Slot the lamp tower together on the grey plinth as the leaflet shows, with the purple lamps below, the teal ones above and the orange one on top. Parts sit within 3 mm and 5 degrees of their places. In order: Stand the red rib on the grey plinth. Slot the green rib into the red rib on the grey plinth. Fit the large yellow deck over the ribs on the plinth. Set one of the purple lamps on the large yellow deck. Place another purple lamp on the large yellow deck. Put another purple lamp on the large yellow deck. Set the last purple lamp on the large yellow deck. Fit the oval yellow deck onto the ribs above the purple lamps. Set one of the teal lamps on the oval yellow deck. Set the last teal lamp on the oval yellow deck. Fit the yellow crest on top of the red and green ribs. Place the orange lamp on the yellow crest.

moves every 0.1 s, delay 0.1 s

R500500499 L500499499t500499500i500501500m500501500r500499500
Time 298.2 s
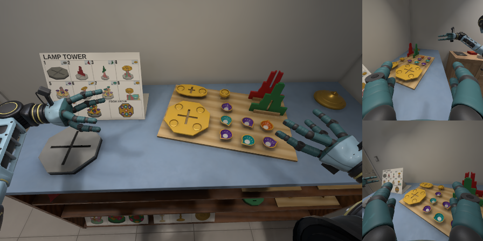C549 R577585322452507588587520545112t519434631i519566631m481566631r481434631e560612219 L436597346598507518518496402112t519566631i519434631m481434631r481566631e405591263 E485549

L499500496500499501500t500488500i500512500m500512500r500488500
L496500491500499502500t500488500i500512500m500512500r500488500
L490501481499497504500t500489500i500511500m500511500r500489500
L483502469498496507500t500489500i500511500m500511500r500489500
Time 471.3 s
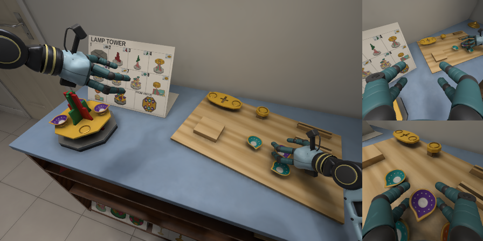C545 R592626343479557579597500525047t519469631i519532631m481533632r481468631e594612226 L457564357565557549560501420064t519540631i519460631m481460631r481540631e382563271 E503545

R500485499
R500476499
R500471499m500497499
R500471499
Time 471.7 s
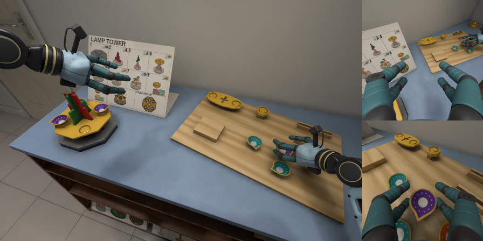C545 R592620343479557579597500525047t519469631i519532631m481532632r481468631e596611227 L457564357565557549560501420064t519540631i519460631m481460631r481540631e382563271 E503545

R500476499
R500485499r500502499
Rr500503499
hold
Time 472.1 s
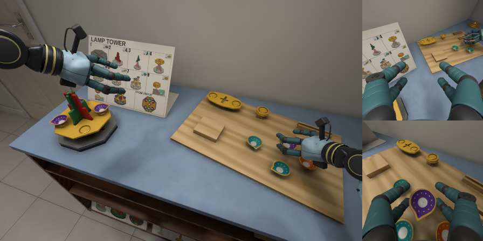C545 R592614343479557579597500525047t519469631i519532631m481532631r481468631e598611229 L457564357565557549560501420064t519540631i519460631m481460631r481540631e382563271 E503545

hold
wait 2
Rm500497499 B500500501
B500500504
B500500507
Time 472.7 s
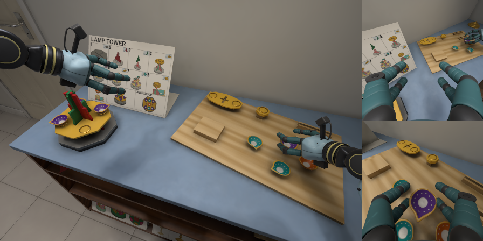C545 R592614343479557579597500525047t519469631i519532631m481532631r481468631e598611229 L457564357565557549560501420064t519540631i519460631m481460631r481540631e382563271 E503545

B500500509
Rm500497500 B500500511
Rr500503500 B500500513
B500500515
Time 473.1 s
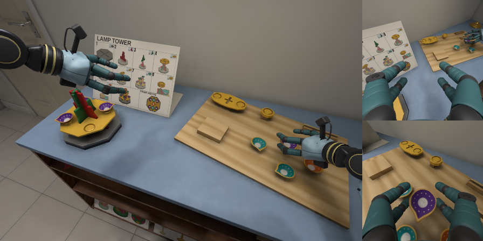C545 R592614343479557579597500525047t519469631i519532631m481532631r481468631e598611228 L457564357565557549560501420064t519540631i519460631m481460631r481540631e383563272 E503545

B499500517
B499501518
Rr500503500 B500501518
B500500517
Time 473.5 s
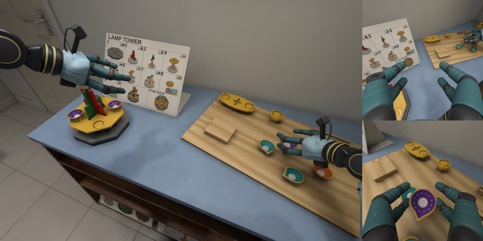C545 R592614343479557579597500525047t519469631i519532631m481532631r481468631e598611229 L457564357565557550560501420064t519540631i519460631m481460631r481540631e382563271 E503545

R500500500m500497500 B500500516
Rr500503500 B500500515
B500500514
B500500512
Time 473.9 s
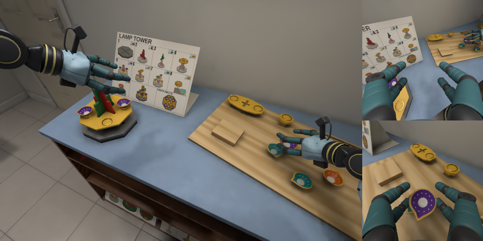C545 R592614343479557579597500525047t519469631i519532631m481532631r481468631e598611228 L457564357565557549560501420064t519540631i519460631m481460631r481540631e383563272 E503545

B500500510
B500500507
B500500505
hold
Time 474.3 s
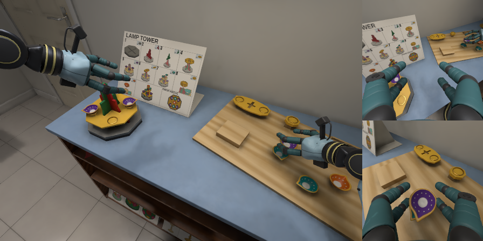C545 R592614343479557579597500525047t519469631i519532631m481532631r481468631e598611229 L457564357565557549560501420064t519540631i519460631m481460631r481540631e383563271 E503545

B500500502
B499500503
B499500507
B500500510
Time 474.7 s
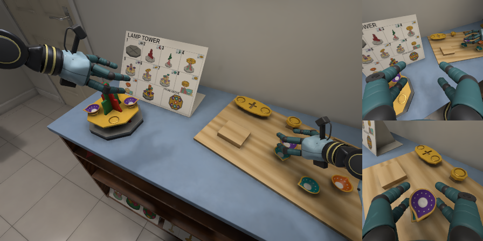C545 R592614343479557579597500525047t519469631i519532631m481532631r481468631e598611228 L457564357565557549560501420064t519540631i519460631m481460631r481540631e382563271 E503545

B500501512
B500501513
B500500515
B500500517
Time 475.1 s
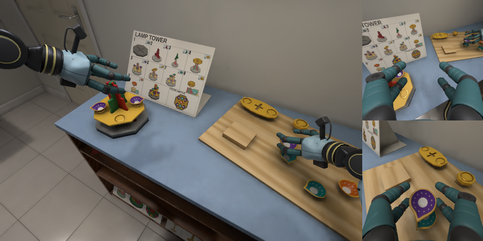C545 R592614343479557579597500525047t519469631i519532631m481532631r481468631e598611228 L457564357565557549560501420064t519540631i519460631m481460631r481540631e383563272 E503545

B500500517
Rr500504499 B500500517
B500500517
B499500517
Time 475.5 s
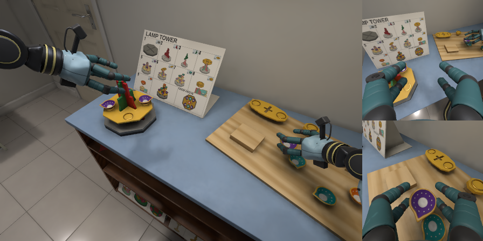C545 R592614343479557579597500525047t519469631i519532631m481532631r481468631e598611228 L457564357565557549560501420064t519540631i519460631m481460631r481540631e383563272 E503545

B499500515
B500500514
B500501512
B500501510
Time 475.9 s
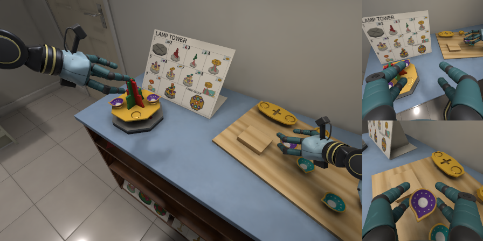C545 R592614343479557579597500525047t519469631i519532631m481532631r481469631e598611228 L457564357565557550560501420064t519540631i519460631m481460631r481540631e383563272 E503545

B500500507
Rr500503500
B500500502
Rr500502500 B500500502
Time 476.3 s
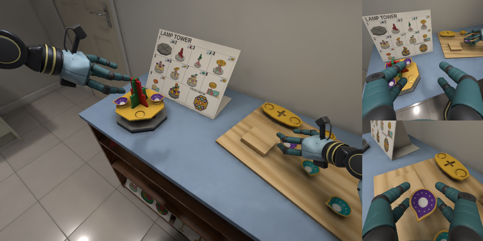C545 R592614343479557579597500525047t519469631i519532631m481532631r481469631e598611229 L457564357565557549560501420064t519540631i519460631m481460631r481540631e383563271 E503545

B500500504
Rm500496500 B500500507
B500500510
B500500512
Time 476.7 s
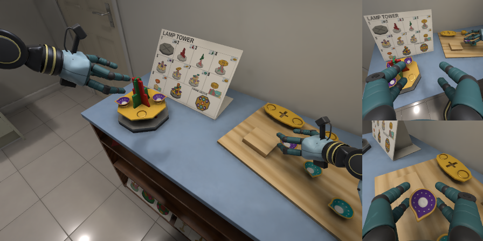C545 R592614343479557579597500525047t519469631i519532631m481532631r481469631e598611228 L457564357565557549560501420064t519540631i519460631m481460631r481540631e383563272 E503545

Rm500497499 B500500514
B500500515
B499501516
B499501517
